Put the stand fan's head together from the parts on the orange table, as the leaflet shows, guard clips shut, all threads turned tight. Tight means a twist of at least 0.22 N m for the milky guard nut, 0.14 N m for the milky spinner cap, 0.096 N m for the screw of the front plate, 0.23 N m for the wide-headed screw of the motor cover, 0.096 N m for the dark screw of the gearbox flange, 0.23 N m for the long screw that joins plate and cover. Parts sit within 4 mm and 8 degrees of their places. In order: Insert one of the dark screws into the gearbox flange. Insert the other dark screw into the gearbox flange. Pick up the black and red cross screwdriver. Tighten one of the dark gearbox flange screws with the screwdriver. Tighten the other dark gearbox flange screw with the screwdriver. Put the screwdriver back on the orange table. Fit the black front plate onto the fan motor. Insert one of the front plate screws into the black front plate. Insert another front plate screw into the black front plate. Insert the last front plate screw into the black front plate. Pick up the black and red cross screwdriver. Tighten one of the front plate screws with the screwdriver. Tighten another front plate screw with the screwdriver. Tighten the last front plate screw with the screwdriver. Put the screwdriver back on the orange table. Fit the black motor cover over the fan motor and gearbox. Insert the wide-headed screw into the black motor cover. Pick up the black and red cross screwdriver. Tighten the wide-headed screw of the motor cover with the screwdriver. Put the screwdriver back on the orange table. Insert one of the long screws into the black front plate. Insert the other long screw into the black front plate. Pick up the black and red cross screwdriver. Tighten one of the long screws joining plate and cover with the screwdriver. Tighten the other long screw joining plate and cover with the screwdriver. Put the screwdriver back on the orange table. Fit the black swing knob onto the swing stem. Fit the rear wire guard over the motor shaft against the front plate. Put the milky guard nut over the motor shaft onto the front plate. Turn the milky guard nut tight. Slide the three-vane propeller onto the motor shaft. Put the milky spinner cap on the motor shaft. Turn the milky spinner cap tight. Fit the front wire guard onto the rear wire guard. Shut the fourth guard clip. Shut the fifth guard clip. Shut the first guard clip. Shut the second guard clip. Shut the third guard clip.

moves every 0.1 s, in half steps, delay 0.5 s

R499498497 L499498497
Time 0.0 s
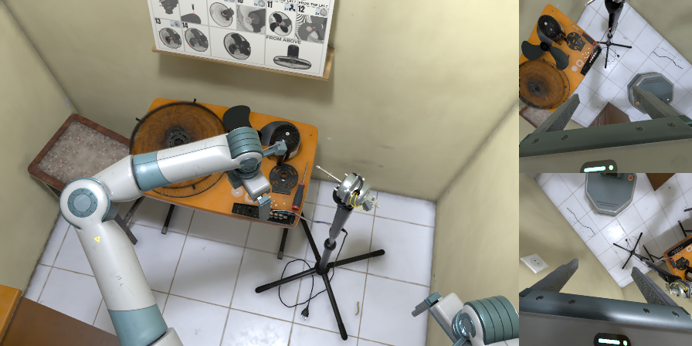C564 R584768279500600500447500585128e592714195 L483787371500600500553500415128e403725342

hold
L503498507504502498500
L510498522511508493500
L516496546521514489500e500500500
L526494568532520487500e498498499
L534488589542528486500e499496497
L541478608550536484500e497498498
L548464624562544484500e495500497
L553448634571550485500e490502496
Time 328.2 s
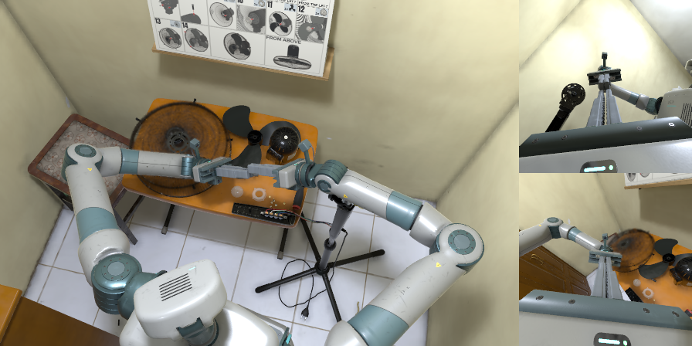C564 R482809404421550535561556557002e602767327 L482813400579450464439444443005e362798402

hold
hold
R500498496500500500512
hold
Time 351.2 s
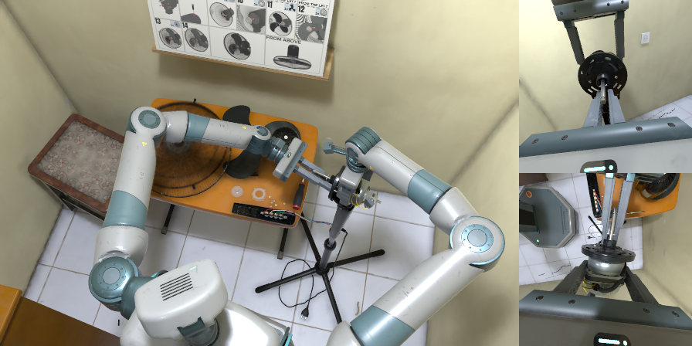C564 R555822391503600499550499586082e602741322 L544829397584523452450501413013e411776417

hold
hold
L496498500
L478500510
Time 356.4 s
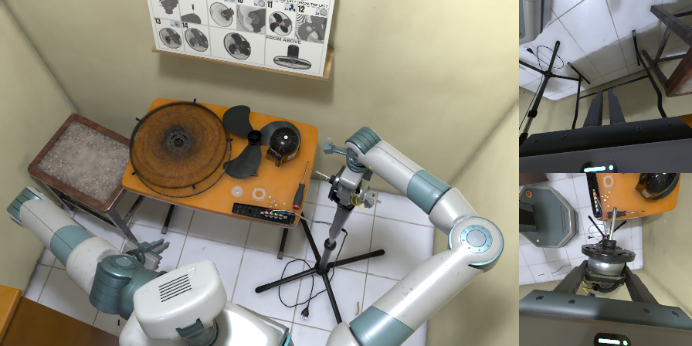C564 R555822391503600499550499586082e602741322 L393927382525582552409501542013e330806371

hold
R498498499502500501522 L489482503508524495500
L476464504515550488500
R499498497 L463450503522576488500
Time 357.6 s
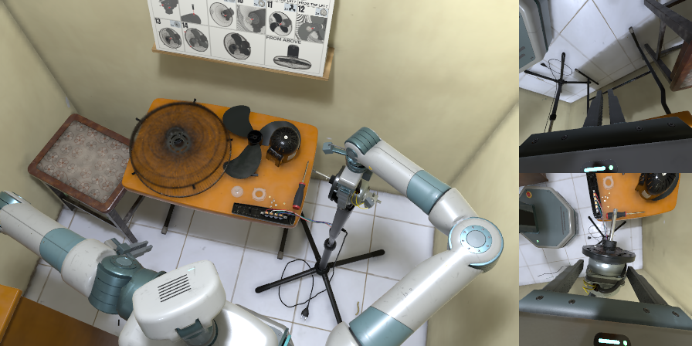C564 R555822391502600499550499586104e602741322 L381921381548575545437495577013e319792363

R478368510513496499477e477430488 L483506501553614524500
R455370524528494496500 L489516503554614522500
R430370537541490495477 L492524505556614521500
R413372545551488494500 L497532505553614517500
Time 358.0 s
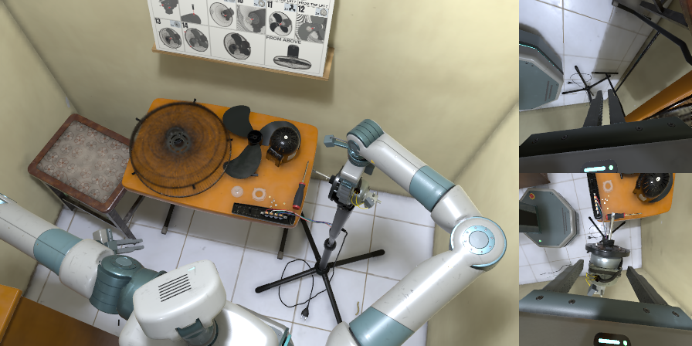C564 R555809391502600500550499586096e601735320 L376917381562573528492470595013e316785361

R404370548556486493477 L500538507552614516500
R400368551559488497500e464434489 L505546508548614514500
R399366548560488498488 L505550510546614512500
R399366545560488502500 L507554511543616510500
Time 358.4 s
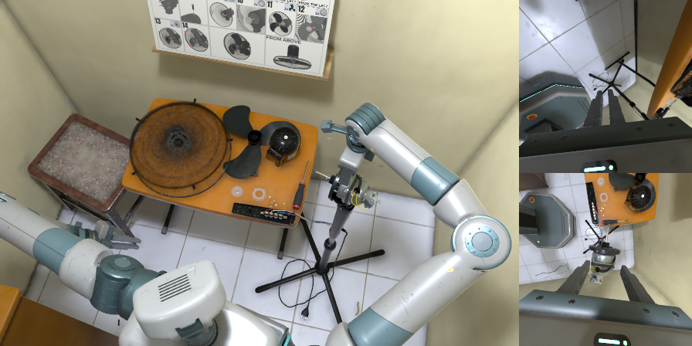C564 R549789394504599511548488587050e597724318 L374919382565575510550447569013e317785363

R397364544559488504500 L507556511540616508500e557546557
R396362541558488505500 L509558513536616506500e560548554
R396362539557488507500 L506558513535610505500e562546553
R395360536559488508500 L505544510526582504500
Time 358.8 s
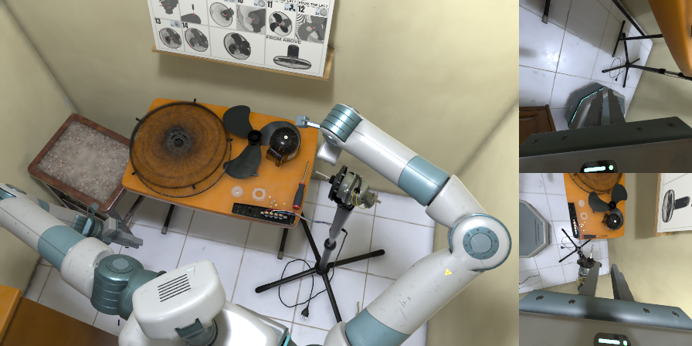C564 R534768403506591541541460582015e592713316 L374926383560579491580441511013e322790370

R400364532555488511500 L502526508515550502500
R423396521541492509500e469474504
R454436509525494506500
L499498497
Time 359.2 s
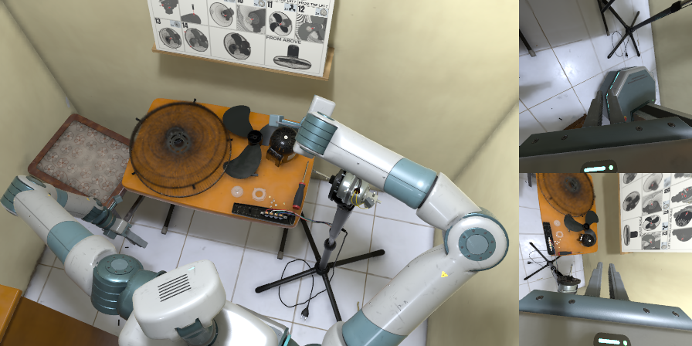C564 R517747410501574568537437568015e586705315 L376935385547585474569447450013e331797378

hold
hold
hold
hold
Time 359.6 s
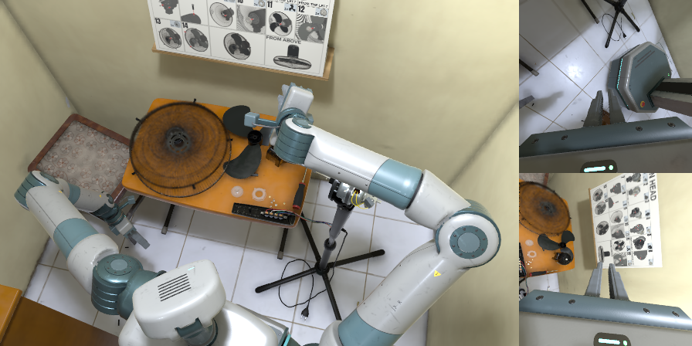C564 R504730415495555583537424553015e581700315 L376938386540587471556451433013e335799381

hold
hold
R505498496
L502496497
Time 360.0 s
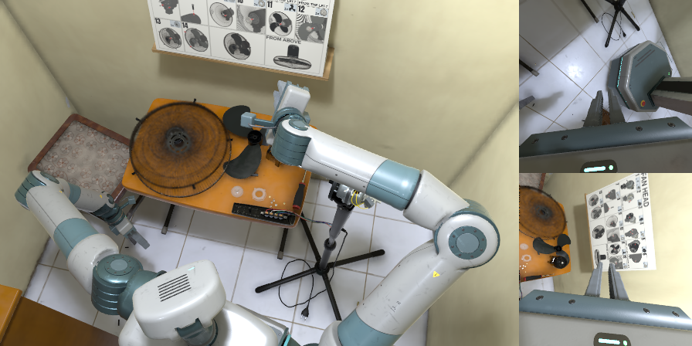C564 R503729415494554584537423552015e581700315 L376938386540587470556451433013e335799381

hold
hold
L501498498
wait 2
R500500496
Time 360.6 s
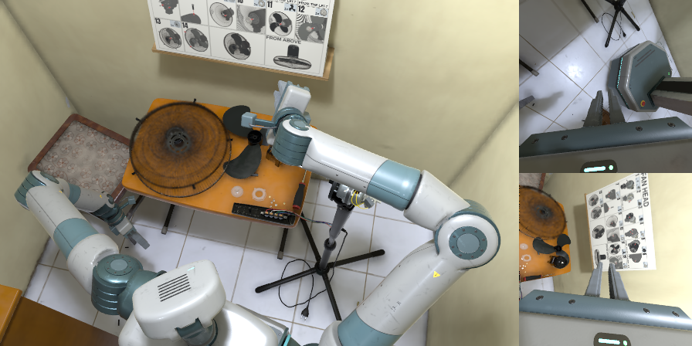C564 R504729415494554584537423552015e581700315 L376938386540587470556451433013e335799381

R500504496 L501502498
R500512496e498514503 L501510498e503514502
R502520497e498522503 L501520498e502524501
R502528497e498534503 L500528500e502532501
R502536497e498540503 L500536500e502540501
R502544497e498548503 L500544500e502548501
R502552497e498554503 L501552498e503556502
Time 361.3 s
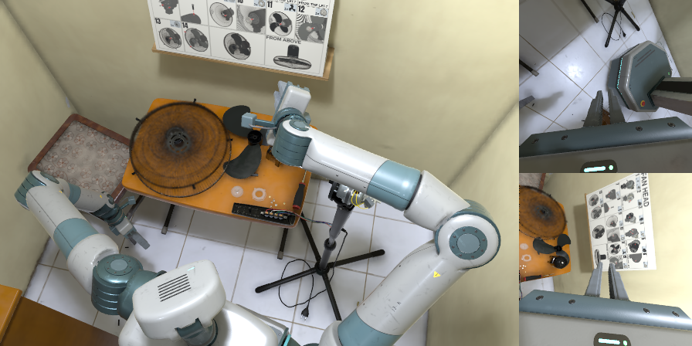C564 R503730415494554584537423552015e581701315 L376939386540587470556451433013e335800382

R502560497e500560504 L501560498e504564500
R500566496e500562507 L501566498e506568501
R500562496e500562507 L501562498e504564500
R500560496e499560506 L501558498e503562502
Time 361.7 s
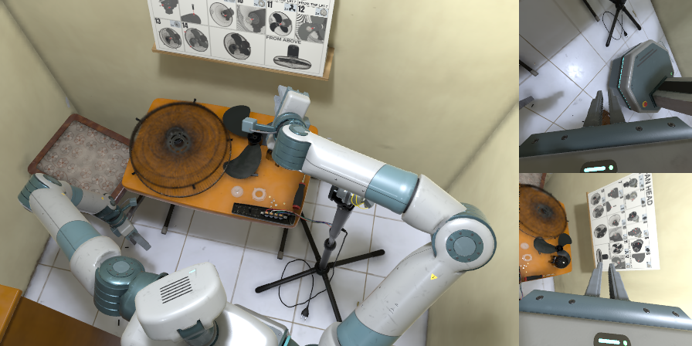C564 R504735415494554584537423552015e581706315 L376944386540587470556451433013e335805382

R500554496e498558503 L501554498e502558501
R502554497e498558503 L501554498e502558501
R502554497e498558503 L501554498e502558501
R502552497e498558503 L499552497e502556501
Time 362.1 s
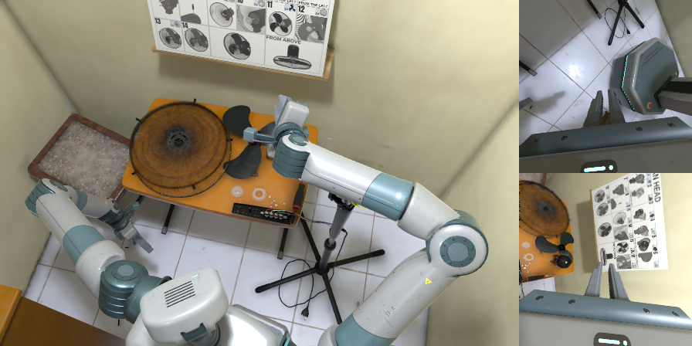C564 R504745415494554584537423552015e581716315 L376955386540587471556451433013e336815382

R502554497e498558503 L501554498e502558501
R500552496e498558503 L500552500e502556501
R500556496e498558503 L500556500e502558501
R499554497e498558503 L500554500e502558501
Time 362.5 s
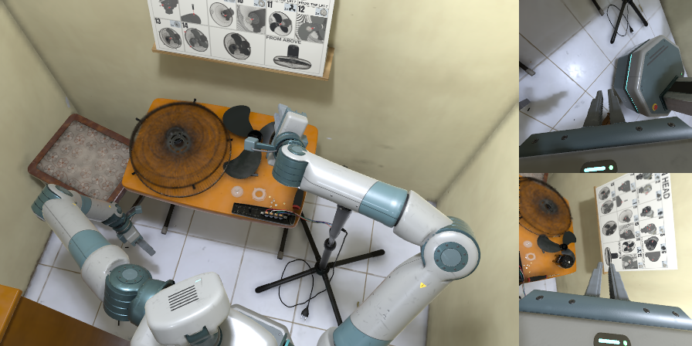C564 R504754415494554584537423552015e581725315 L376964386540587470556451433013e336824382

R501558498e497560505 L501556498e502560501
R501556498e498560503 L501556498e502558501
R502558497e500562504 L501558498e502562501
R502556497e500560504 L501556498e502560501
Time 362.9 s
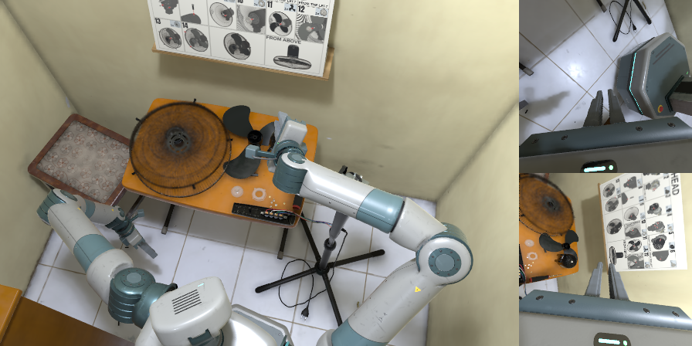C564 R504763415494554584537423552015e581733315 L376972386540587471556451433013e336833382

R500556496e500558504 L501554498e502558501
R500554496e498556503 L498554499e502556501
R500554496e498556503 L500552500e502556501
R502552497e498556503 L500552500e500556500
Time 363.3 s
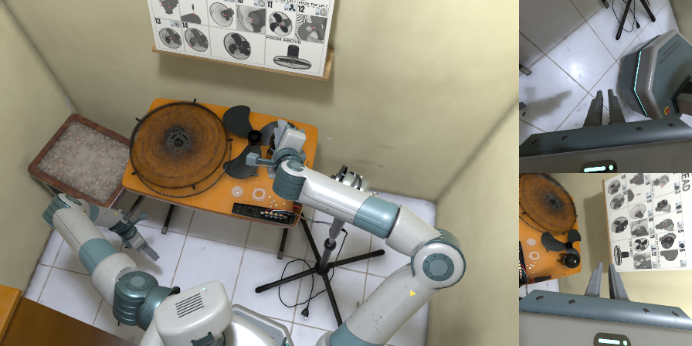C564 R504772415494554584537423552015e581743315 L376982386540587471556451433013e336842382

R501552498e498556503 L500552500e500556500
R501552498e498558503 L501552498e500556500
R501556498e498560503 L501556498e502558501
R500554496e498560503 L501554498e500558500
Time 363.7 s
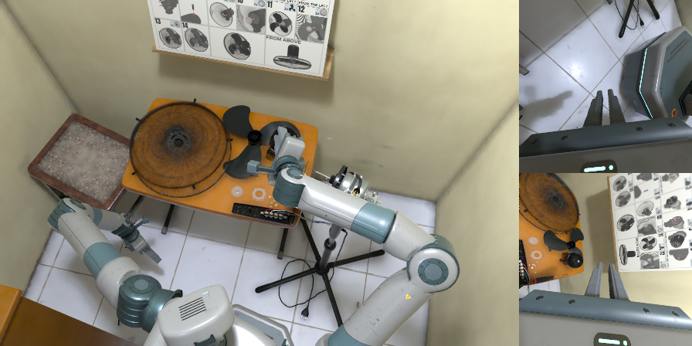C564 R504781415494554584537423552015e581751315 L376991386540587470556451433013e336851382

R502556497e498560503 L500556500e502560501
R502556497e498560503 L500556500e502560501
R502558497e498560503 L498558499e502560501
R501558498e498560503 L501556498e502560501
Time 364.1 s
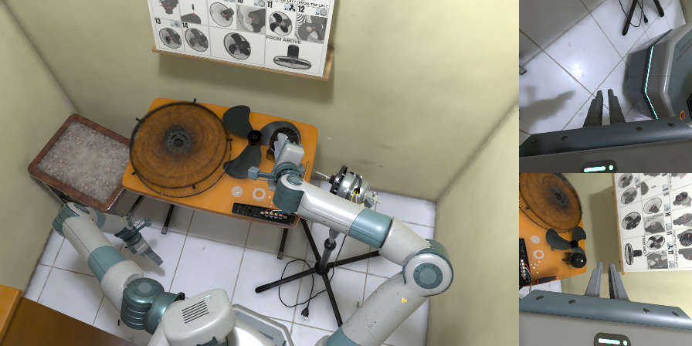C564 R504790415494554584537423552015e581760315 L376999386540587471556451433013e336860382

R499556497e498560503 L501556498e502560501
R500556496e498560503 L500556500e502560501
R500554496e498560503 L500554500e500558500
R502556497e498560503 L500554500e500558500
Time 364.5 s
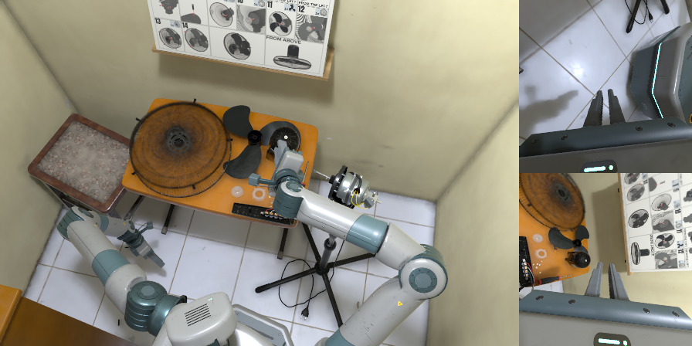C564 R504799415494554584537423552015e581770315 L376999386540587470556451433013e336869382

R501556498e498560503 L500556500e500560500
R501558498e500562504 L500558500e502562501
R501556498e498560503 L501556498e502560501
R501556498e498560503 L501556498e502558501
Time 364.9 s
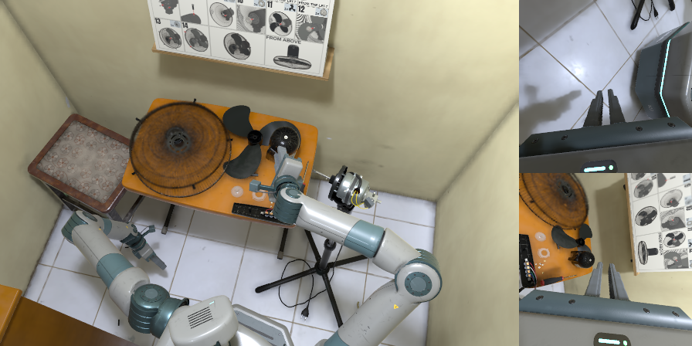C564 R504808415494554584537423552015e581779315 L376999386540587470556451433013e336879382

R502552497e499558502 L501552498e500556500
R500548496e497556501 L500548500e497552501
R500540496e497550501 L500540500e496544500
R501532498e497540501 L500530500e497536501
